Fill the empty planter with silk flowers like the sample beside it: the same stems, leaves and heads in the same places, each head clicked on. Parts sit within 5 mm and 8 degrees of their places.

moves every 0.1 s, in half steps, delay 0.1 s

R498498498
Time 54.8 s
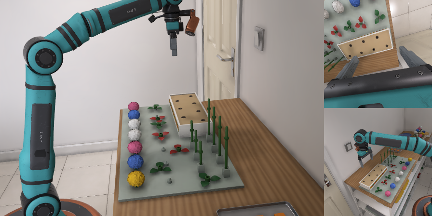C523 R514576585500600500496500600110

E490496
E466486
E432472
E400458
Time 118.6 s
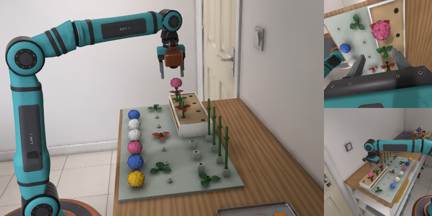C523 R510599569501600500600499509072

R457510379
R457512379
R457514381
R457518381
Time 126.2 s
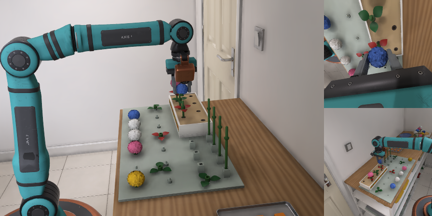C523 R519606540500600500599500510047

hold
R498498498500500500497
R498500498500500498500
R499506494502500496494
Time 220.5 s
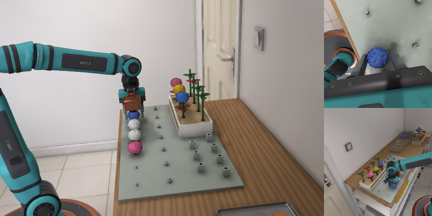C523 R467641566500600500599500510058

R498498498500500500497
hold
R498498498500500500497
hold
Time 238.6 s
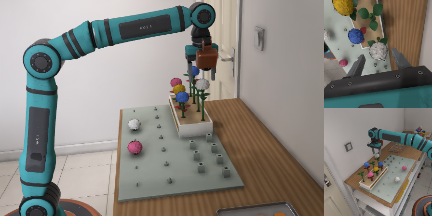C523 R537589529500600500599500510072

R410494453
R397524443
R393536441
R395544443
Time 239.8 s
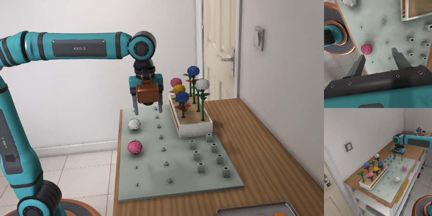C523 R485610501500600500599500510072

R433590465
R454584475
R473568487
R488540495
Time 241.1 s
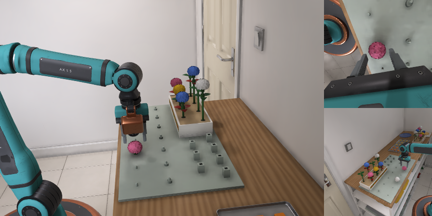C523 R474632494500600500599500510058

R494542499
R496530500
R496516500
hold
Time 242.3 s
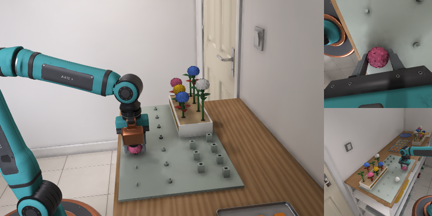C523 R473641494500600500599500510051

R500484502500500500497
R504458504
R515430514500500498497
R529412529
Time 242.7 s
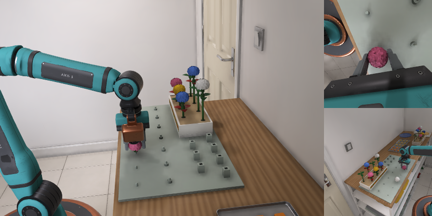C523 R474637495500600500599500510048

R548406545500500500497
R560410558
R568418567
R573426572500500500497
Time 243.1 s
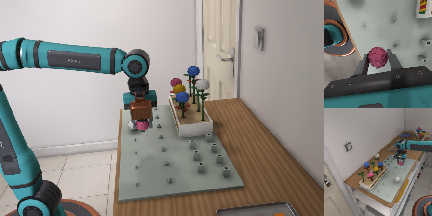C523 R484619505500600499599500510046

R577432574
R579438576
R581444576
R581446578502500500497
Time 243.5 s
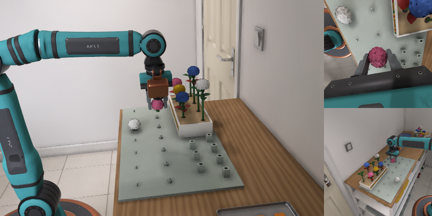C523 R497609517500600499600500510045

R583450579
R582452581
R584454581
R584456581
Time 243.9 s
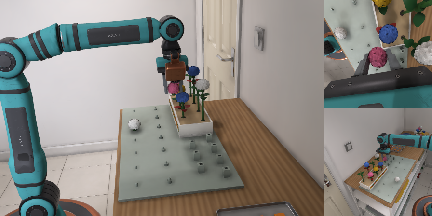C523 R512600531499600499600501510044

R584460581
R584462581
R577468574
R564478561
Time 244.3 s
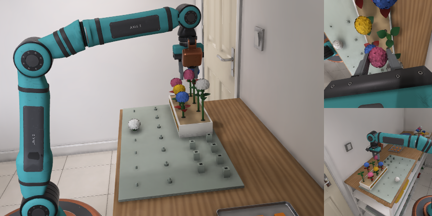C523 R528592546499600499599501510044

R542486540
hold
R504496504
R498498498
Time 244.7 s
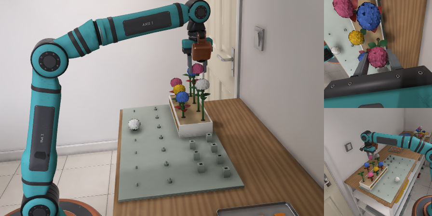C523 R535590553500600500599500510048

hold
R498498498500500498497
hold
hold
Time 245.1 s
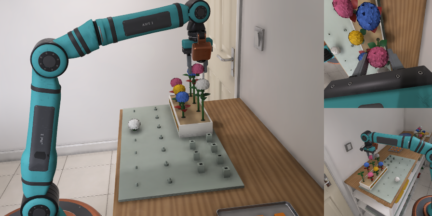C523 R536591553500600500599500510051

R498498498500500500507
hold
R498500498500500500504
R498506496
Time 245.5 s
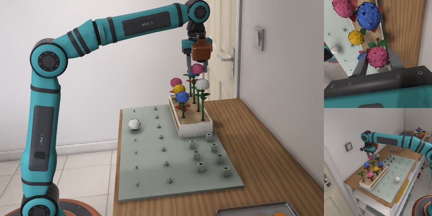C523 R536591553500600500599500510052

R499514492
R499520492
R499520494
R498518498
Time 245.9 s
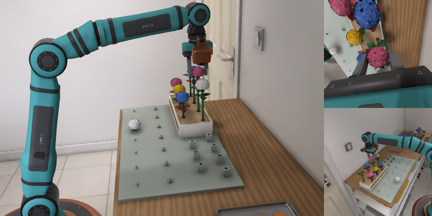C523 R536594552500600500599500510052

R498516498
R498516498
R498514498
R498516500
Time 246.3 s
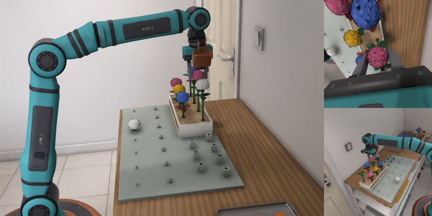C523 R536597552500600500599500510052

R498518500
R498516500
R498508498
R498498498
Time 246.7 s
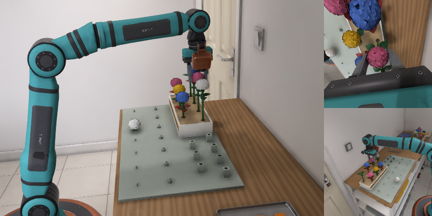C523 R536599552501600500599499510052

R500490498
hold
R498490500
R496494500
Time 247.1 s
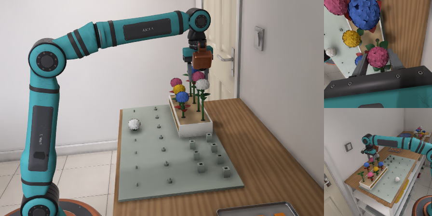C523 R536598552500600500599500510052

hold
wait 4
R498496496
hold
hold
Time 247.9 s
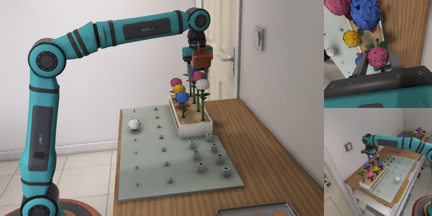C523 R536598552500600500599500510052

hold
R496502500
R496506500
R498506500
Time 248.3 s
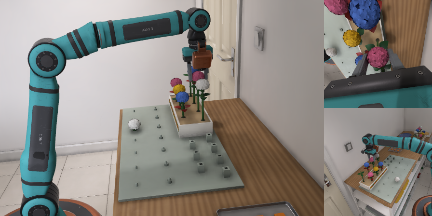C523 R536598552500600500599500510052

hold
hold
hold
R498498498500500500520
hold
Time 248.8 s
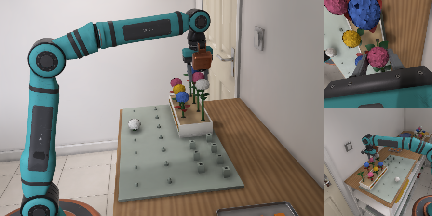C523 R536599552500600500599500510052

hold
hold
R496494498
R496472500
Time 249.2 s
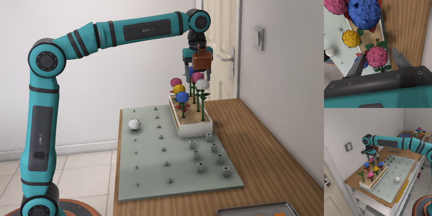C523 R536599552500600500599500510072

R496446500
R488420497
R473414493
R439444490
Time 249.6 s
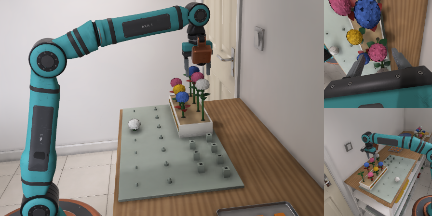C523 R535591552500600500599500510072

R405486486
R387520483
R383536480
R387546483
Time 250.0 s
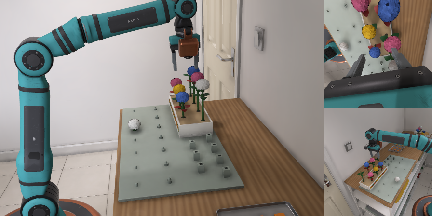C523 R518587549500600500599500510072

R389550483
R391554483
R393558483
R397562484
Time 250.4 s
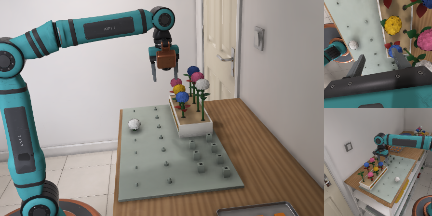C523 R501595547500600500600500510072

R401568484
R405574484
R411580487
R423588488
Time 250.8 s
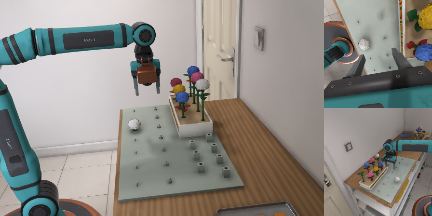C523 R483608544500600500599500510072

R435592491
R454584493
R474566495
R488538497
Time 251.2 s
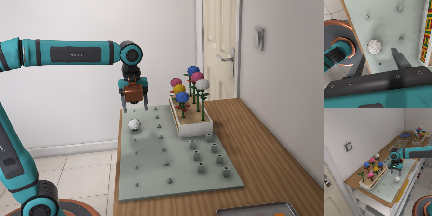C523 R471625542500600500599500510072

R496516500
hold
R498498500
hold
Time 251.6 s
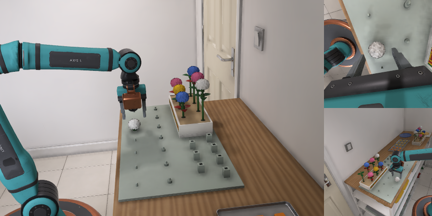C523 R470630542500600500599500510072

R498500500500500500486
R496512500
R496526500
R494540497
R496546498
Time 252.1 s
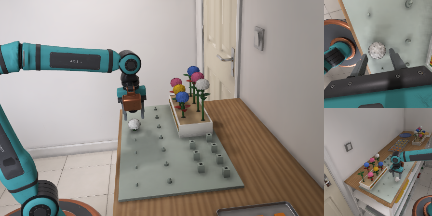C523 R469632542500600500599500510058

R494544497
R496532500
R496516500
hold
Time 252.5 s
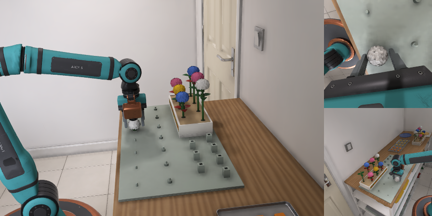C523 R469641542500600500599500510058

hold
hold
R498498500502502500497
hold
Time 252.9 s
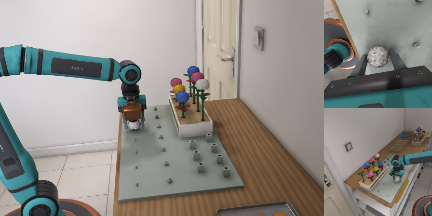C523 R469641542500600500600500510055

R498498498500500500497
hold
R498498500500500500497
hold
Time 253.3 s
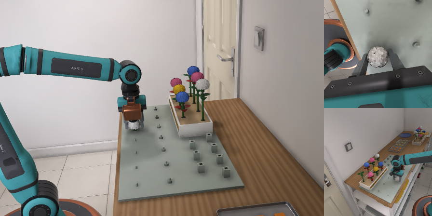C523 R469641541500600500600500510052

R500484502500500500497
R504460502
R515432513500500500497
R530412527
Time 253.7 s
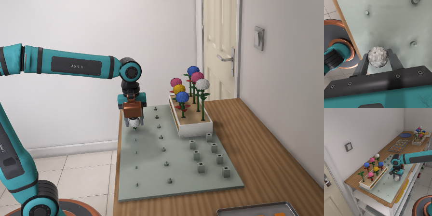C523 R470635542500600500600500510048

R546406543500500500497
R559410554
R568418563
R574426567500500500497
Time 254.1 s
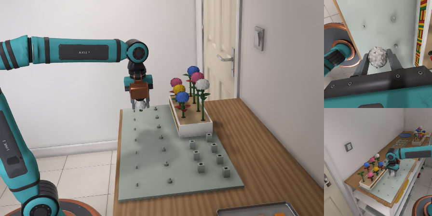C523 R478621550500600500600500510046

R576432571
R577438574
R579442576
R581446576502500500497
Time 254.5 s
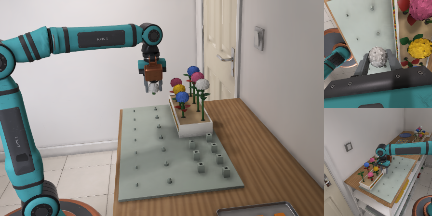C523 R492609563500600499600500510045

R583448576
R585452576
R585454576
R587456577
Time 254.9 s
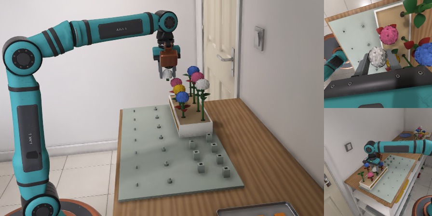C523 R508600577499600500600501509044

R585458578
R585462578
R578470570
R565478556
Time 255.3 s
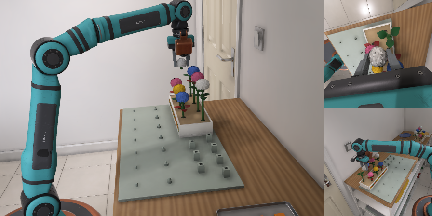C523 R523592591499600500600501509044

R543486538
hold
R504496504
hold
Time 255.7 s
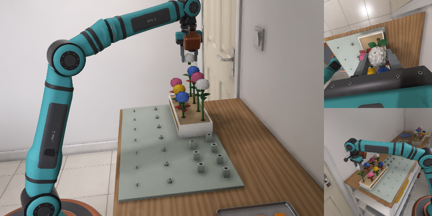C523 R531590598499600500600501509047

hold
R500498498500500498497
hold
hold
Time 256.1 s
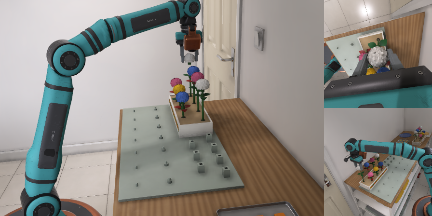C523 R531590598500600500600500509050

R498496498500500500507
R498502496500500500504
R499510492
R499516490
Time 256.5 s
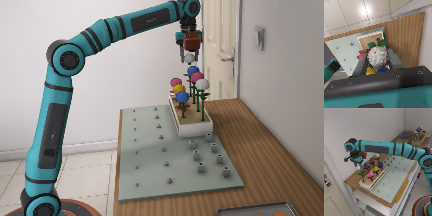C523 R531591598500600500600500509051

R499520492
R498518496
R498516498
R498514498
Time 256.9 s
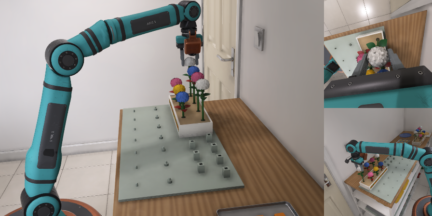C523 R531595597500600500600500509052

R498514498
R498516498
R498518498500500500504
R498518498
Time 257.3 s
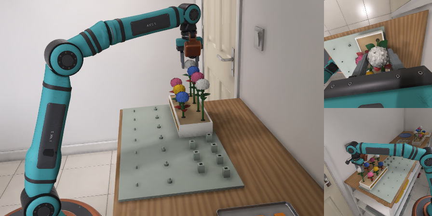C523 R531598597500600500600500509052

hold
R498502498
R498494498
R498488498
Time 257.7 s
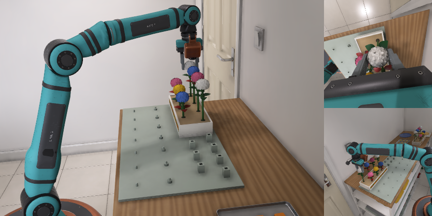C523 R531599597500600500600500509052

hold
hold
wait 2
R498500498
R498504498
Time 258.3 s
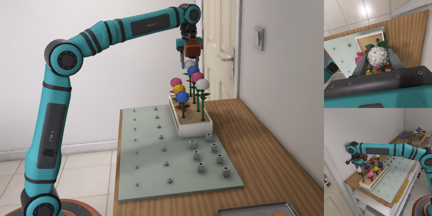C523 R531598597500600500600500509052

hold
hold
hold
R498498498500500500523
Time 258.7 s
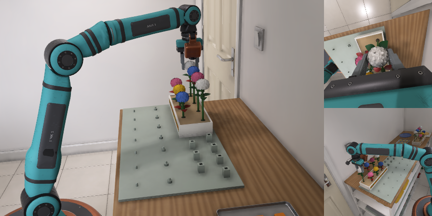C523 R531599597500600500600500509052

hold
hold
hold
R498492498
R498468498
